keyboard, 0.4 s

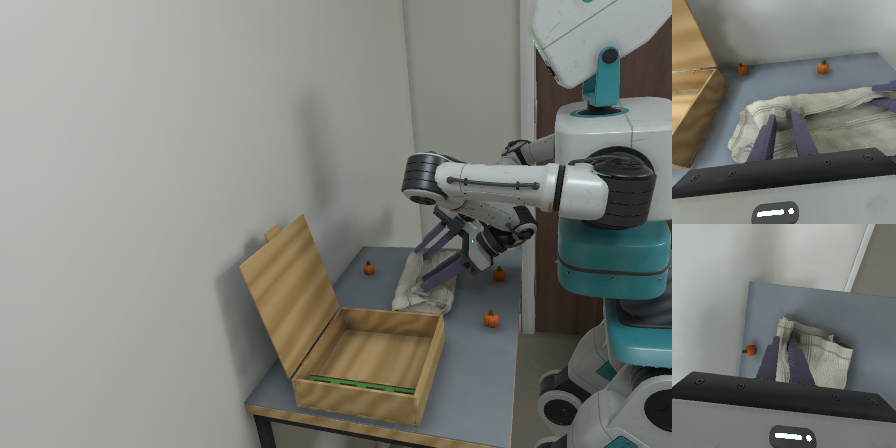R 167 575 1256, -67 69 26, 67 72 -19, 17. L 148 570 1064, -79 57 21, 26 0 97, 28. Base. Camera 609, -5 34 94, 99 14 0

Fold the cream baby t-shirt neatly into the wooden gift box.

R> d11 r11 s4 k1 l2 L> d7 r9 s3 k1 e1 l3 z3
